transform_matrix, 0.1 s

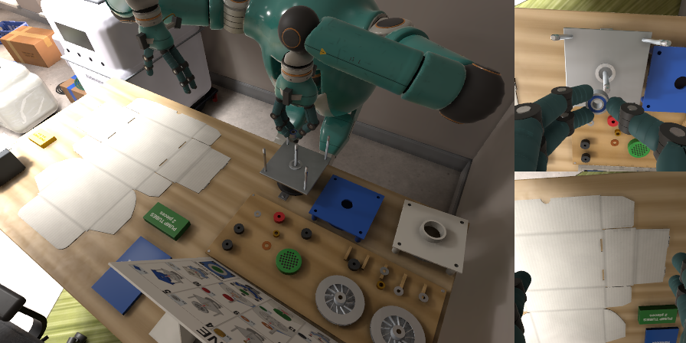R 438 -220 957, 0 0 -100, 0 100 0, 126, tips 0 -75 146, 12 74 147, -12 74 147. L 415 142 917, 0 -1 -100, 0 100 -1, 11, tips 0 14 145, 12 -14 147, -12 -13 146. Base. Camera 882 392 1406, -51 -40 -77, -55 83 -7
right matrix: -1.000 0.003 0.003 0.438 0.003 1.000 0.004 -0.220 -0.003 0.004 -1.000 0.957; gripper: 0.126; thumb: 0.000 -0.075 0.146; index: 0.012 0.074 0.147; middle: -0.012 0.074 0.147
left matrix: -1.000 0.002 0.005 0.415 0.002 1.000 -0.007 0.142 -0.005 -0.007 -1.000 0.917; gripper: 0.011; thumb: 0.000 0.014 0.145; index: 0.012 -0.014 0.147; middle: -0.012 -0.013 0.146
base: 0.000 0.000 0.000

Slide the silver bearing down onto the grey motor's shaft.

right matrix: -1.000 0.003 0.003 0.439 0.003 1.000 0.004 -0.220 -0.003 0.004 -1.000 0.957
left matrix: -1.000 -0.007 0.001 0.415 -0.007 1.000 0.001 0.152 -0.001 0.001 -1.000 0.916; gripper: 0.000; thumb: 0.000 0.002 0.140; index: 0.012 -0.004 0.143; middle: -0.012 -0.005 0.143
